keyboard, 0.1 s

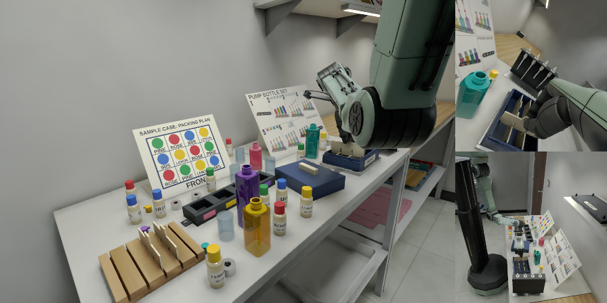R 407 267 823, 8 99 7, 83 -10 55, 0, tips 20 47 148, 22 64 150, 8 54 75, -13 51 67. Base. Camera 378, -2 33 94, 100 7 0

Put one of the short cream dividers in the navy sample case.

> f1
